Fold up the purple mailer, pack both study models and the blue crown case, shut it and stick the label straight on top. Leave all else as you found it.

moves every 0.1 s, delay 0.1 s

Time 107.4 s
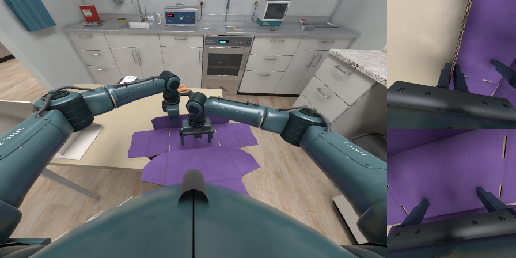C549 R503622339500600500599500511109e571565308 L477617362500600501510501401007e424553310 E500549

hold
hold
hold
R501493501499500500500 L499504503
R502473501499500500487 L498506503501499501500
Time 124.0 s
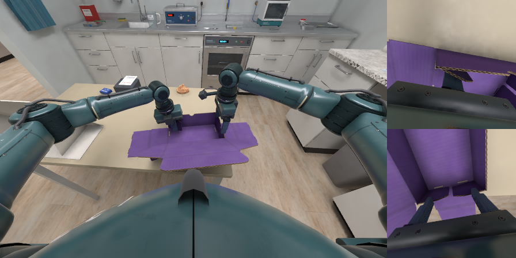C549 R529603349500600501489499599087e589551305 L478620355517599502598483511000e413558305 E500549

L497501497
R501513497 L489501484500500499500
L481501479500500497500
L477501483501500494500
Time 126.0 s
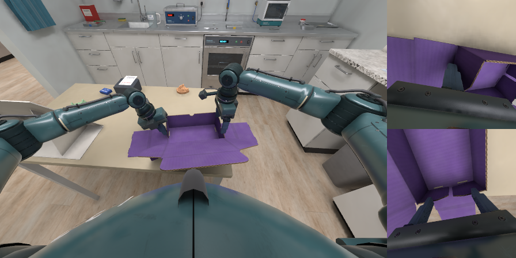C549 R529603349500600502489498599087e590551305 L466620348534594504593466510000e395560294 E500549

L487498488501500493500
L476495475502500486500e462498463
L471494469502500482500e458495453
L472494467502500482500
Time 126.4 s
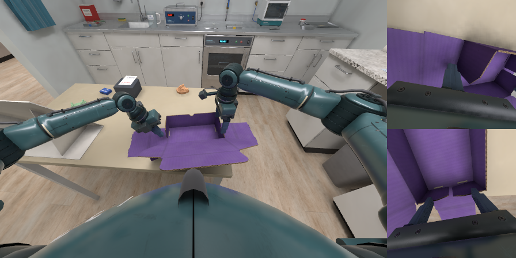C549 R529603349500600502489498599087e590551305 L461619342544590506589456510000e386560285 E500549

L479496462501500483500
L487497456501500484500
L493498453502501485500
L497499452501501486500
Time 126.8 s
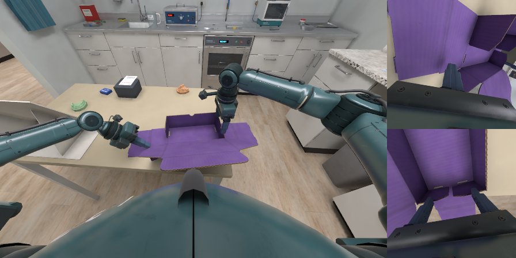C549 R529603349500600502489498599087e590551305 L452617325566575508574434508000e372557263 E500549

L502499452501500487500
L509499457501500488500
L524500477500501492500
L536501499
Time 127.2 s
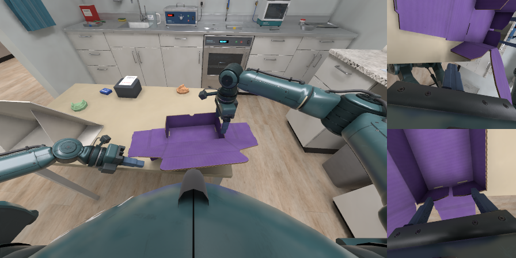C549 R529603349500600502489498599087e590551305 L453616304579560510560420506000e366550247 E500549

L528501517499500501500
L510501527498500503500
L498503530497500506500e508507523
L494505529496500508500
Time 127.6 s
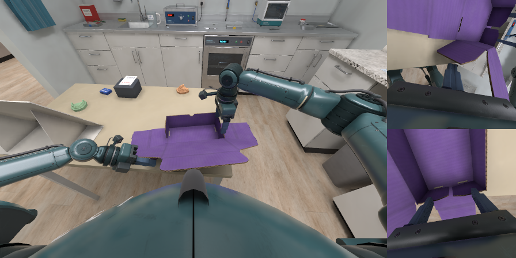C549 R529603349500600501489499599087e589551305 L463616309580560509559420507000e369557255 E500549

L492506527494501512500
L492507524493501515500
L496506524493501516500
L500506523493501516500
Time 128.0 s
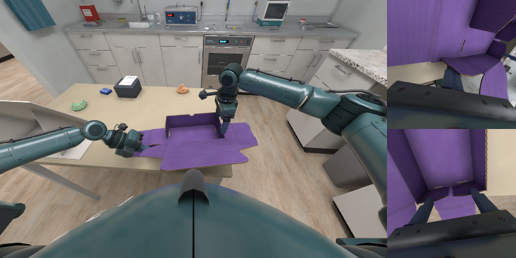C549 R529603349500600501489498599087e590551305 L460618320568573503572432512000e373559266 E500549

L505505523493502516500
L509505523492502516500
L515503521493502516500
L520501517494502516500
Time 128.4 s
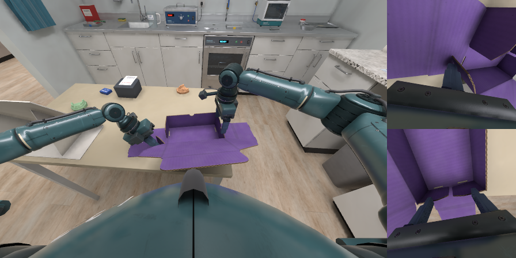C549 R529603349500600502489498599087e590551305 L461620330549587492587453517000e383560282 E500549

L525501513494503515500
L527501508494503513500
L529501500496502510500e532495524
L530500493498501506500
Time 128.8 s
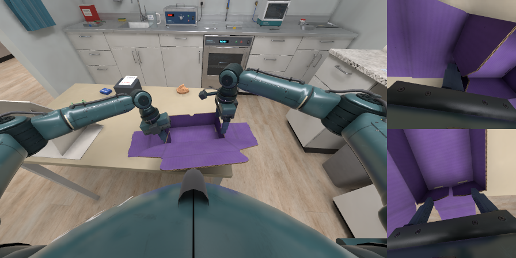C549 R529603349500600502489498599087e590551305 L471621335528594481595475516000e400560297 E500549

L526501486499501504500
L521501481499501502500
L513501487
L502501498500500500500
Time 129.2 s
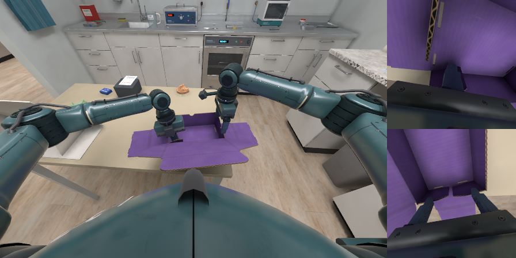C549 R529603349500600502489498599087e590551305 L482621330520596479597483515000e408559303 E500549

L488501513
L474500523502500501500
L464500518506500503500
L459501507509501505500
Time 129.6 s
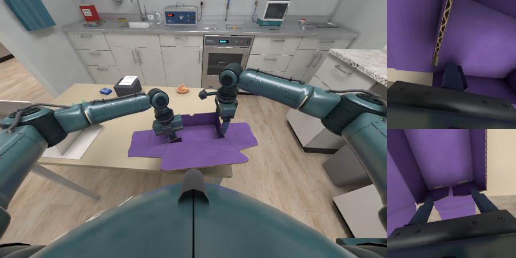C549 R529603349500600501489499599087e590551305 L477620334519596481597483515000e406559302 E500549

L455501502508501505500e470489483
L451501502505500505500
L450500503504500505500
L449501503503500506500
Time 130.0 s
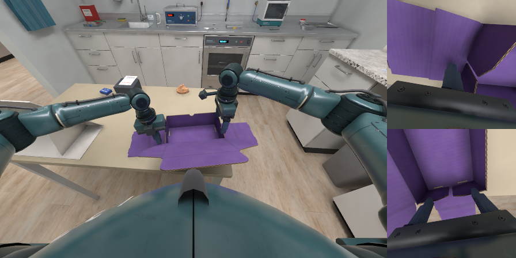C549 R529603349500600502489498599087e590551305 L458620336513599491599489513000e393554294 E500549

L449501502503500506500
L450500502504501505500
L451500503504501505500
L453500503503500505500e484491481
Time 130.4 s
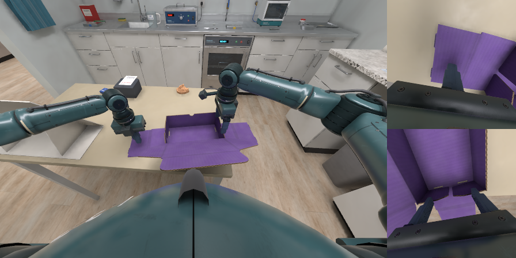C549 R529603349500600502489498599087e590551305 L435620336505600497599496512000e383552284 E500549

L472501502502500503500
L491501501
hold
hold
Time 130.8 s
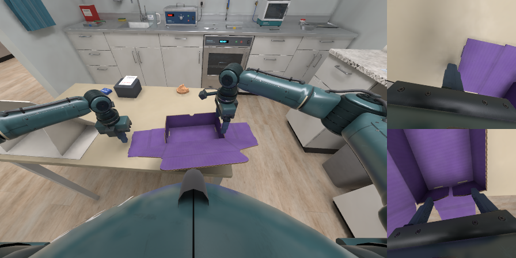C549 R529603349500600502489498599087e590551305 L422620337500600501599500511000e378549278 E500549

L501507501
L500513501
L499515500
L500514500
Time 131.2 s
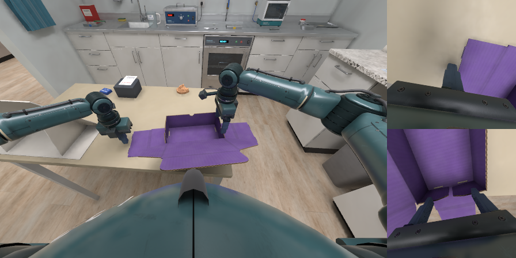C549 R529603349500600501489498599087e590551305 L422623337500600501599500511000e378550279 E500549

L506509502
L512507502
L514498502
L513488502
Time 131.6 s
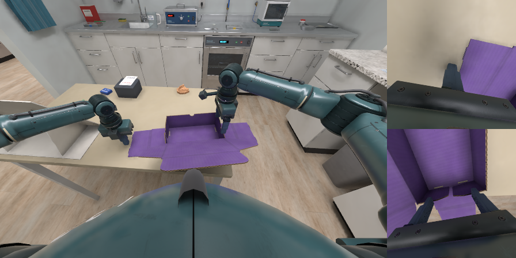C549 R529603349500600501489499599087e590552306 L423625337499600501599501512000e379551280 E500549

L507479502
L512477502
L516479502
L520482503
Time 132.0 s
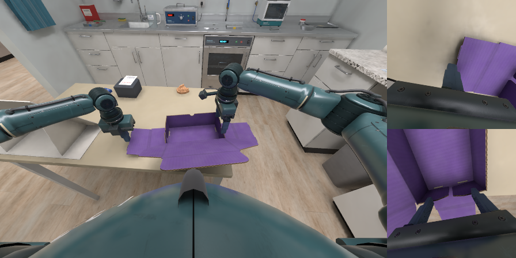C549 R529603349500600502489499599087e590551305 L427617337499600500599501512000e380549281 E500549

L525487503e508494512
L528492504
L530499503500501496500
L532504503500501492512
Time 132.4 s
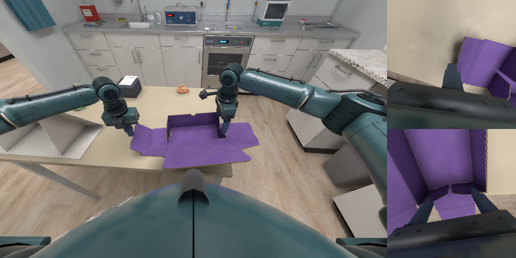C549 R530603349501600502489498599087e590551305 L434610338498600501599502512000e382546285 E500549

L530506503501501488500
L523500504502500485521
L516496503502500483500
L513494503501500482518
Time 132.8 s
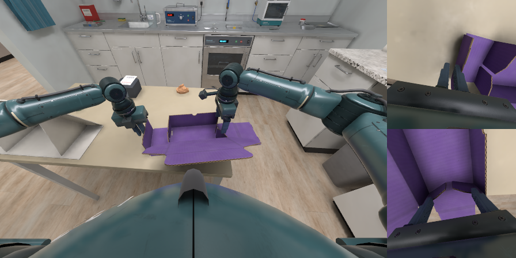C549 R529603349500600502489498599087e590551305 L445610339514599502598486511016e384549286 E500549

L510493502502500482500
L509493502502500482518
L510495503502500482500
L512497503502500482519
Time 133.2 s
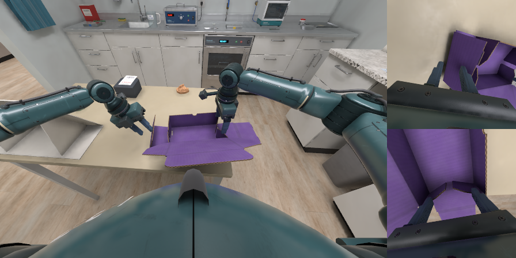C549 R529603349500600502489498599088e590551305 L450607339540592505591460510042e380551280 E500549

L513499503502500483500
L515500503502500483519
L519501504502500485500e501508498
L523502504501500488504
